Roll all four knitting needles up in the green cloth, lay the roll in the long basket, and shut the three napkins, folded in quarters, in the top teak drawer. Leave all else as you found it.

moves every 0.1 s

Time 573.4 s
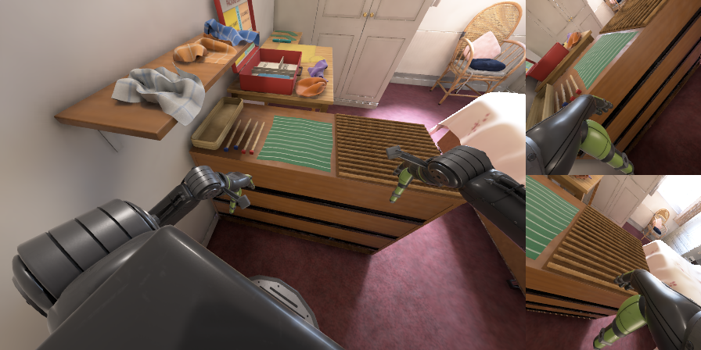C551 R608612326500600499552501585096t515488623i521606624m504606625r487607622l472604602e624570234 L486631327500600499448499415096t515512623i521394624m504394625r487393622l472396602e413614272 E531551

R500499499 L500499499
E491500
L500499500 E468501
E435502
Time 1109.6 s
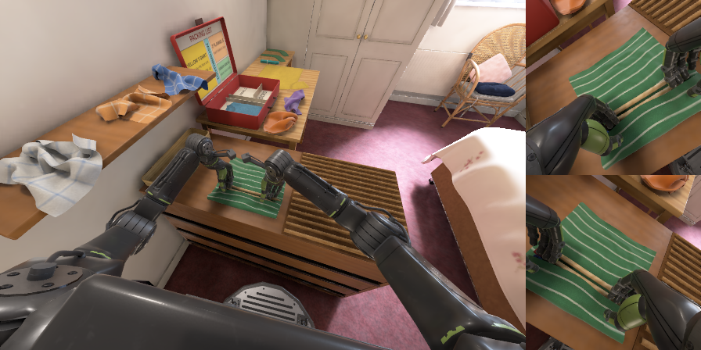C550 R500645342472589463524543587019t515530625i521563625m504564626r488564622l472566609e565598286 L463645354501589454467456416018t515470625i521436625m504436625r488436622l472434609e417608293 E512550

R500491498509500498500t500496500i500504500m500504500r500504500l500504500 L500491498509500497500t500504500i500496500m500496500r500496500l500496500
R500489498510500498500r500503500 L500489498510500496500r500497500
R500489497511500498500t500496500i500503500m500503500r500504500l500504500 L500489497510500496500t500504500i500496500m500496500r500496500l500496500
R500491497511500497500 L500490497511500496500m500498500
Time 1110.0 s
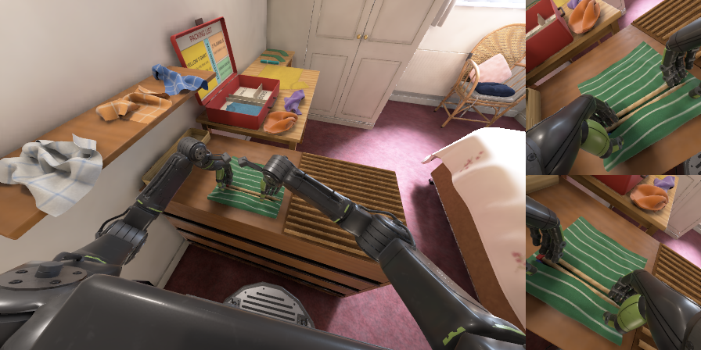C550 R500641342476595479525527593028t514525624i521568625m504568626r488569622l472571609e568599285 L463641354507595469465473410028t515474625i521432625m504431625r488431622l472429609e412610288 E512550

R499493496511500497500i500502500m500502500r500502500 L499492496512500496500t500503500i500498500m500498500r500498500
R498495493512500496500 L498495493512500495500
R497496488513500496500t501498500i500502500m500502500r500501500l500501500 L497497488512500495500i500499500m500499500r500499500l500499500
R496497482513500497500 L495497483512500495500m500499500
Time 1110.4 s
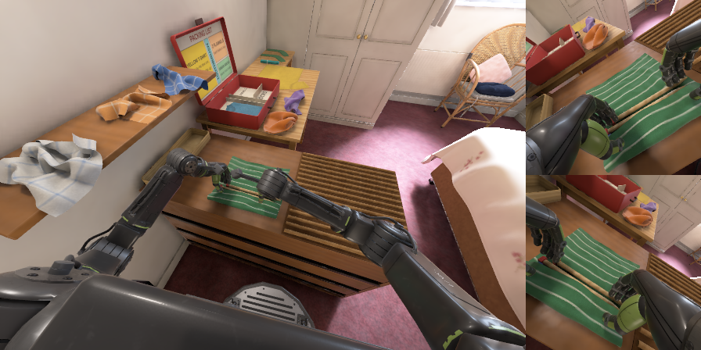C550 R499640340481598495526510596031t515524624i521570625m504570626r488570622l472572609e570601283 L462640352513598484464490407031t514476624i521430625m504430625r488430622l472428609e406612277 E512550

R495498480512500497500r500501500l500502500e504506494 L495497481512500496500t500501500i500499500m500499500r500499500l500498500
R495499481511500497500t500499500i500501500r500501500 L495498482511500496500i500499500m500499500r500499500
R496501485509500498500 L496501484508500496500
R496505488507500498500 L497505488506500498500
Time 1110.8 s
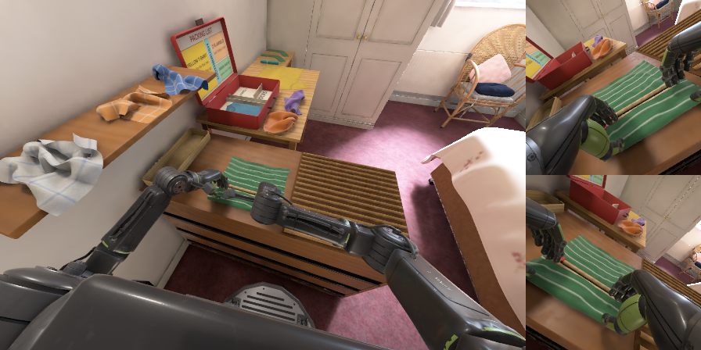C550 R497640333485598513526492596034t515522624i521571625m504571626r488572622l472574609e571604281 L460640345520598501464508407033t514477624i521429625m504429625r488428622l472426609e400613263 E512550

R497507490505500498500 L498507490505500498500
R498508491504499499500 L498508492504500498500
R499507494 L498507494503500499500
R500504497501500500500
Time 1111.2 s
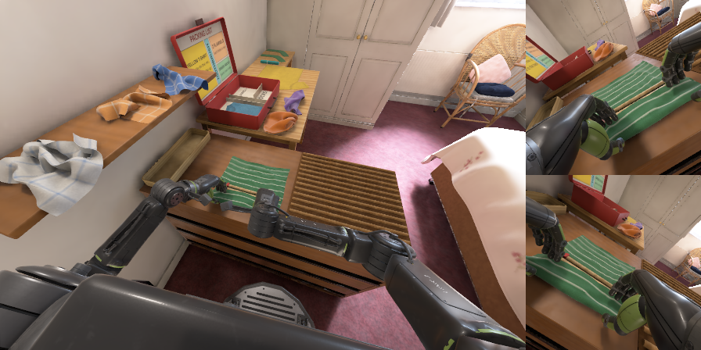C550 R496643331487598517526486596034t515522624i521571625m504571626r488572622l472574609e571607278 L459643343522597506464514408033t514477624i521429625m504429625r488428622l472426609e399614255 E512550

hold
hold
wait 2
R501501500t500499500i500501500m500501500r500501500l501501500 L501501499t501502500i500499500m500499500r500499500l500499500
R501503500499500500500t500498500i500502500m500502500r500502500l501502500 L502504500499500501500t501503500i500498500m500498500r500498500l500498500
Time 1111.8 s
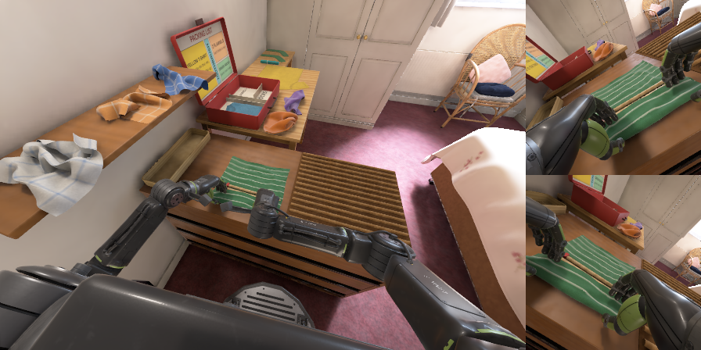C550 R496643331487598518526486596034t515522624i521572625m504571626r488572622l472574609e570607278 L459644343522597506464514408034t515477624i521429625m504429625r488428622l472426609e399614255 E512550

R501506500498500501500 L502506500498500501500
R500506501498500501500t500498500i500502500m500503500r500502500l500502500 L501506501t500502500i500498500m500498500r500498500l500498500
R501507501 L501506500499500501500
R500506500499500500500 L501506500499500501500
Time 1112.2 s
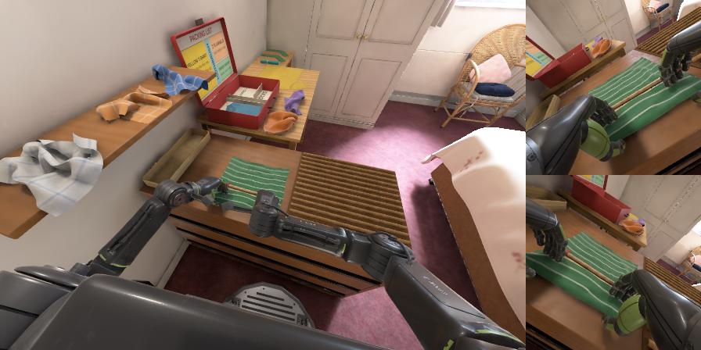C550 R496646331486598515526489596039t515520624i521574625m504574626r487574622l473577609e570608277 L459647343520598504464511408039t515480624i521426625m504426625r487426622l472423609e400615256 E512550

R501507499t500499500 L501507499
R501507499 L501508499
R501508499 L501508499
R500507499e500500500 L500506499
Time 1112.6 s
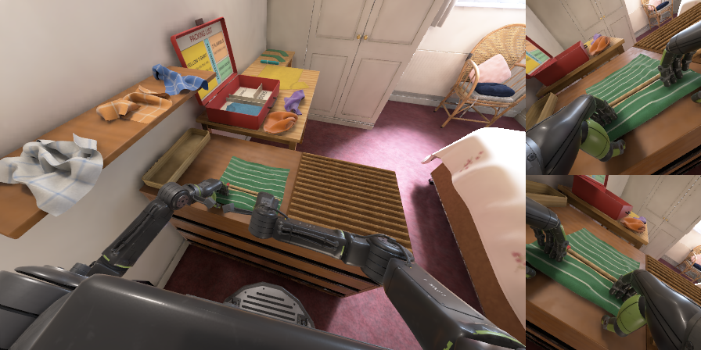C550 R496650331486598514526490596040t515519624i521574625m504575626r487575622l473577609e570609276 L459650343520598503464511407039t515480624i521426625m504426625r487426622l472423609e401615255 E512550

R500505499 L500505500
R501503500t500501500i500499500m500499500r500495500l500495500 L500504500t500498500m500501500r500504500l501505500
R501502500t500506499i500497499m500498499r500494500l500494500 Lt500493499i500503499m500502499r500506500l501506500
R501501500501500500500t501511498i500494499m500496499 Lt501488498i500506499m500503499l500505500
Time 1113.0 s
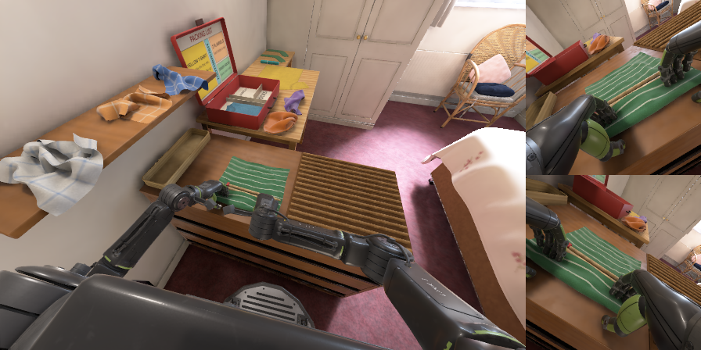C550 R496652331486598514526490596038t515520624i521573625m504574625r487571622l473573609e570609277 L459652343520598504464511407037t515479624i521427625m504427625r488429622l473427609e401616255 E512550

R501501501502500500500t501516497i500493499m500495499 L501501501501500499500t501484497i499508499m500504499
R501500501502500500500t501510498r500498500l500498500 L501499502502500499500t501490498i500505500r500502500l500502500
R502499500502500500500t501509498i500494499m500496499r500497500l500497500 L501498501503500499500t500492498i500505499m500504499r500503500l500503500
R502498500502500499500t500508498i500494499m500495499r500496500l500496500 L501498501503500499500t500493498i500505499m500505500r500503500l500504500
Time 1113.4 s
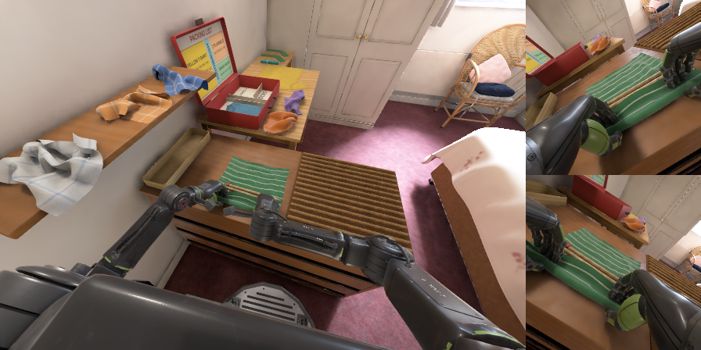C550 R496652332486598517526487596017t516535621i521565624m504569624r487567622l473569609e570609276 L459652344521598506464513408016t516464621i521435624m504431624r488433622l472431609e401616254 E512550

R501498500502500499500l500496500 L501499500t500494498i500505499r500503500l500504500
R500499501502500500500t500505499i500496500m500496500r500497500l500496500 L501499500501500499500t500495499i500504500m500504500r500503500l500503500
Rr500497500 Li500504499r500503500l500503500
Rt500504499i499496499m500497500r500497500l500497500 Lt500498501i500504500m500502500r500503500
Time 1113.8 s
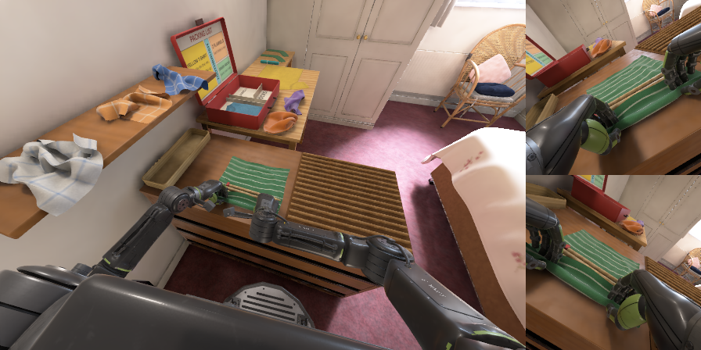C550 R496652332487597519526484595007t516541620i521561624m504563624r488563622l472564609e570609276 L459652344522597508464516408008t516460621i521437624m504436624r488437622l472435609e401616254 E512550

R501500499t500502500i499497499r500497500l500497500 Lt499503501i500501500r500503500l500503500
Rt500496502i500499500m500500501 Lt499503501r500503500
Rt499494503i500501501r500498500 Li500502500r500503500l500503500
Rt500497502i500500501r500498500l500499500 Lt500499500m500501500
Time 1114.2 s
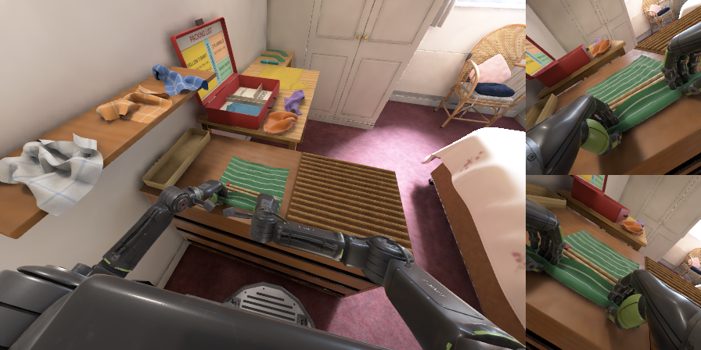C550 R496652332487597519526484595009t516538622i521561624m504563625r488560622l472562609e570609276 L459652344522597508464516408011t515464622i521438624m504437624r488440622l472438610e401616254 E512550

Rt500501500i500498500m500498500r500498500l500498500 Lt500497500i500502500
Rt500505498i500496499r500498500 Lt500495499i500502499m500501500
Rt500506498i500495499m500497499r500498500l500498500 Lt501493498i500503499m500502500r500502499l501502499
Rt500504499i500496499 Li500504499
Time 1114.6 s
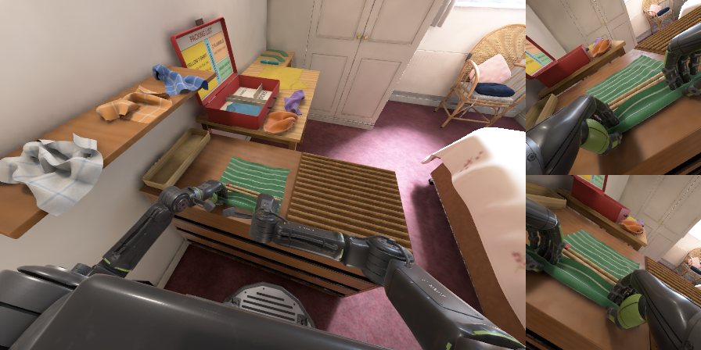C550 R496652332487597519526485595008t516538622i521561625m504561625r487559622l472559609e570609276 L459652344522597508464516408010t516464623i521439624m504439624r487440622l472438610e401616254 E512550

Rt500502500i500497500m500499500
Rt500501500 Lt500493498l500501500
Rt500502499i500497499r500498499l500499500
Rt500504499i500496499m500498500r500497499 Lt500492498m500501500
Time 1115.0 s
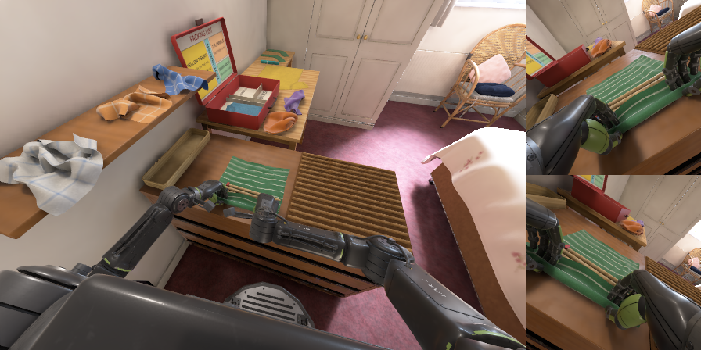C550 R496652332487597519526484595009t516537623i521561625m504560625r487558622l472559609e570609276 L459652344522597508464516408010t516464623i521439625m504439624r487441622l472439609e401616254 E512550

Rt500504499
Rr500498500
Rt500505499l500499500 Li499504499m500502499
Rt500504499
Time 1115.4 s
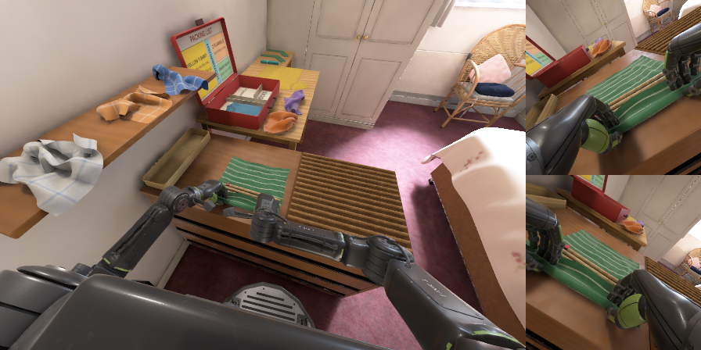C550 R496652332487597519526484595008t516537623i521560625m504560625r487557622l472558609e570609276 L459652344522597508464516408010t516464623i521439625m504439625r487440622l472439609e401616254 E512550

Rt500505499r500498499
Rt500504499
R501500500
R501498500499500500500t500505499i500496499m501498499r501497500 L501499500499499501500
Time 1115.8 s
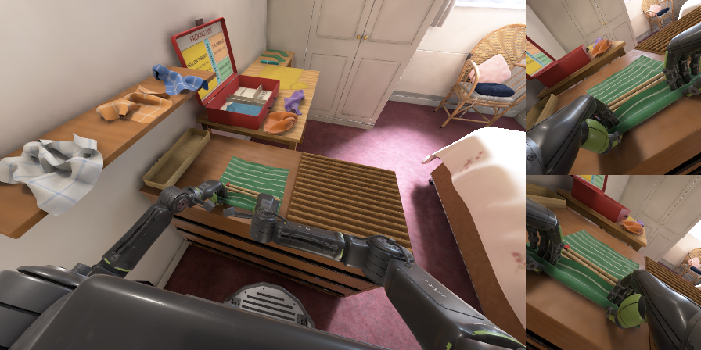C550 R496652332487597519526484595008t516537623i521560625m504560625r487557622l472557609e570609276 L459652344522597508464516408009t516464623i520440625m504439624r487441622l472439609e401616254 E512550

R501497500498500500500 L501497501i500504499
R501496501498500501500 L501496501498500501500
R501495501498500501500l500499500 L501495501497500501500t500494498
R501495501497500501500t500503499i500498499m500498500 L501494501498500501500t500498499i500501499m500501500
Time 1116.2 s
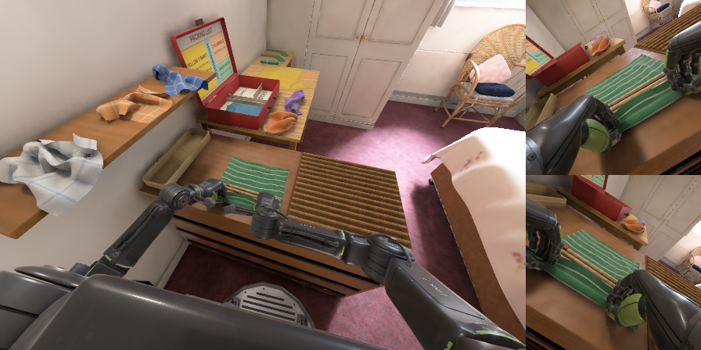C550 R497650333486598516526488596002t516540623i521556624m505558624r488555622l472557609e571608277 L459651345521598505464512408003t516460622i520442624m504440624r487441622l473439609e401616256 E512550

R501494502496500501500t500503499 L501493501497500501500
R502492503495500501500t500504499i500498500 L502492503496500502500t500499500i500500501
R502491504494500502500t500505499i500497500m500499500r500499500 L502492504494500502500t500498500i500501500m500501500
R502492505494500502500t500505498m500498499l501499500 L503492505493500503500t500497499i500502500
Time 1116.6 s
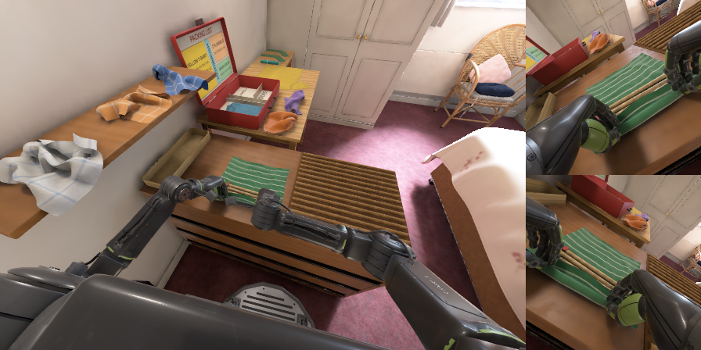C550 R497648334484598509526496596000t516542622i521556625m504557625r488554622l472556609e571607278 L460648345518598498464505407002t516458622i520443624m504441624r488442621l472439609e402615261 E512550

R502493504494500502500t501505498i499496498r500498500l501498500 L502492505494500503500t499507502i501498501m500499501l500501500
R502493503495500501500t501505498m500498499l500498500 L502493503495500502500t499503503i501500502m500503501r500504500l500505500
R502495502497500501500i500496499m500498500 L501495501497500501500t499503503i500502501
Lt500498501i500505500m500505500r500504500l500505500
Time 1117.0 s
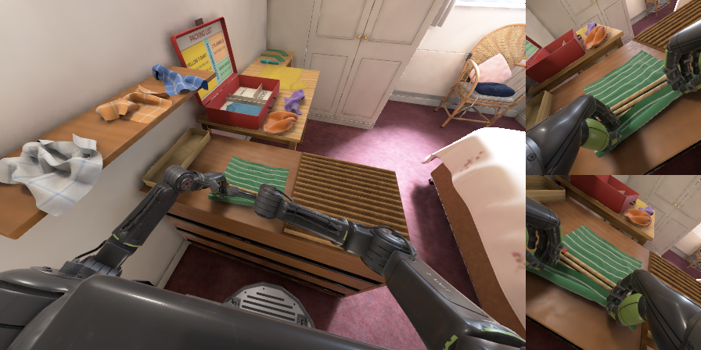C550 R497646335482598501526503597000t515543622i521556625m504555624r488552622l472554609e570605280 L460646347515598491464497407004t515462625i521443626m504443625r487445621l472443609e403614267 E512550

L501498499t500495500i500506500m500505500r500504500l500505500
Li500505500m500505500l500503500
Lt500494498i500503498m500501499l500501500
Lt501490497i499506498m500502499
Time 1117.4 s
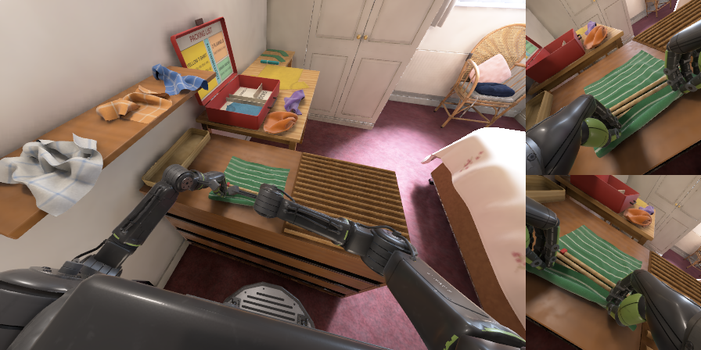C550 R497646335482598501526503597000t515543622i521555625m504554624r488552622l472554609e571605280 L460646347515598491464497407000t515459625i521448626m504448625r487449621l472448609e403614267 E512550

Lt501494498i499503499m500501500
R500501498502500500500 Lm500501500
R499504495504500499500 L500498498501500500500t501496499
R499506493506500498500 L500497497
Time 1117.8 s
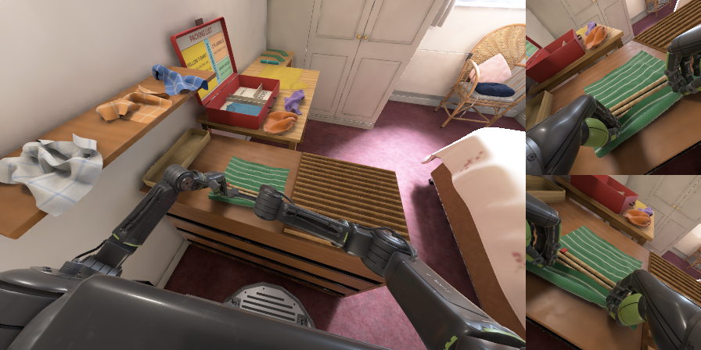C550 R497647334483598504526501597000t515543622i521555625m504554624r488552622l472554609e571606279 L460646347515598491464497407000t515457624i521447626m504449625r487449621l472447609e403614267 E512550

R498507492507500498500 L500496497501500500500
R498507493507500498500 L500496497502500499500
R498505494505501499500
R498503496503500499500t501504499 L500497498502500500500t501497499i500503499m500499500r500499500l500499500
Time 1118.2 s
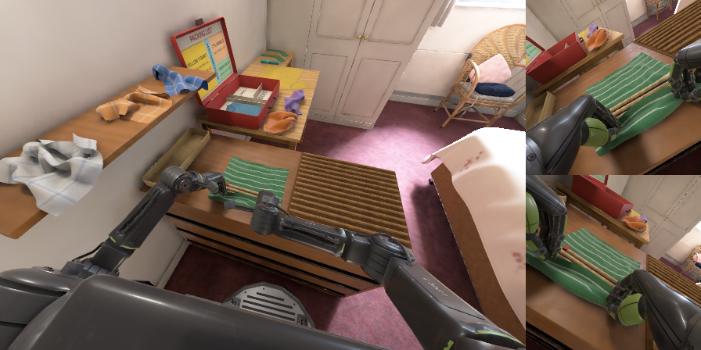C550 R496650332486598513526491596000t515543622i521555625m504554624r488552622l472554609e570609277 L460645346516598493464499407000t515457624i521447626m504449625r487449621l472447609e402614266 E512550

R500501497t500499501i499499500m500501501r499503500l500503500 L501497497502500500500t501499499i500501499l500498500
Rt500490502i500506500m500507501r500508499l500509500 L501497497t500510500i501491500m500492500r500492500l500493500
R501498499t500491502i500505501m500505501r500508500l501506500 L500496498501500499500i500493500r500494500
Rt500487501i500510500m500510500r500508500l500507500 L499496498502500499500t500512500i500490499m500489500r500491500l500493500
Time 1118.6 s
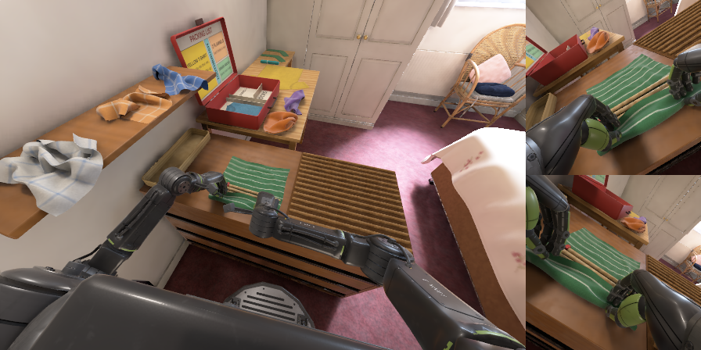C550 R496650332486598514526490596009t515536624i521559625m504559625r488559621l472561609e570609276 L460644345517598495464502407007t515464624i521441626m504442625r487443621l473441609e401614264 E512550

R500498499t500494500i500505500m500504500r500505500l500505500 L500497497t500506500i500495499m500494500r500493500l500495500
R500495499t500490500i500509500m500509500r500510500l501509500 L500497497502500500500t500510500i500490500m500490500r500488500l500491500
R501491499t500496500i500504500m500504500r500506500l500506500 L500496497t500505500i500495500m500496500r500494500
R501487500499500501500t500491500i500509500m500509500r500510500l500510500 L500495497502500499500t500510500i500491500m500491500r500490500l500487500
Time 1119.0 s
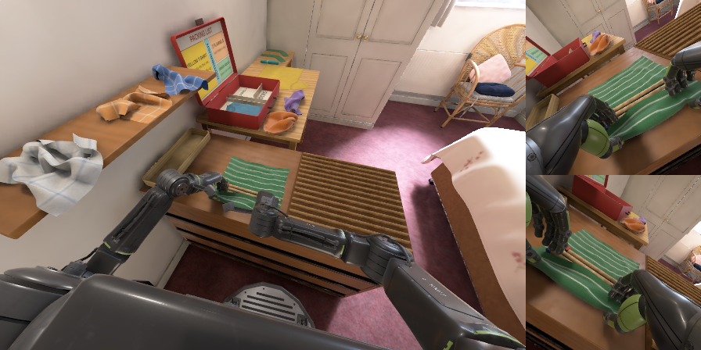C550 R496648332486598514526490596028t515526624i521569625m504568625r488569622l473569610e570609277 L460643345517598498464504407027t515474624i521432625m504432625r487432621l473432609e400614263 E512550

R501484501498500501500t500497500i500503500m500504500r500504500l500504500 L500496497t500504500i500497500m500496500r500496500l500495500
R501484501t500490500i500509500m500510500r500509500l500510500 L500496498501500500500t500510500i500491500m500490500r500490500l500490500
R500485500499500500500r500507500e500493507 L500496498501500500500l500493500
R501490499m500505500
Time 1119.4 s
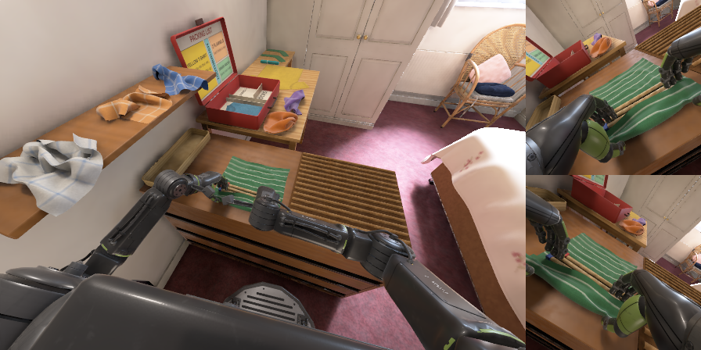C550 R496642332485598512526492596046t515517624i521578625m504578625r488578622l472580610e570606279 L459641344518598500464506407046t515484624i521423625m504422625r487422621l473420610e400613261 E512550

Li500498500
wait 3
Lt501501501i500498501m500501500
Lt500507501i498491501m500513495r500507498l500502500
Lt500516501i496483501m501526479r501523487l502519497
